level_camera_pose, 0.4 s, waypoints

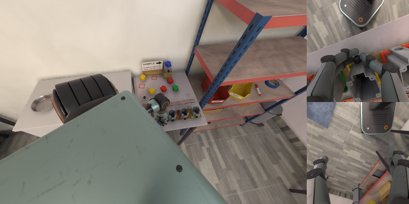R 261 696 -187, 1 100 0, -63 0 78, 126, tips 0 -75 146, 12 74 147, -12 74 147. L 49 755 305, 2 99 -16, -97 6 25, 6, tips 0 13 145, 12 -6 143, -12 -16 147. Base. Head 51 57. Camera 795, 0 84 54, 100 0 0
R565674203501600500437500578126t500500500i500500500m500500500 L512689326502599484403506525006t500500500i500500500m500500500 B500500500 E500500

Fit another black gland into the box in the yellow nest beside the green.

L512689327502599484403506525000t500492497m500516494
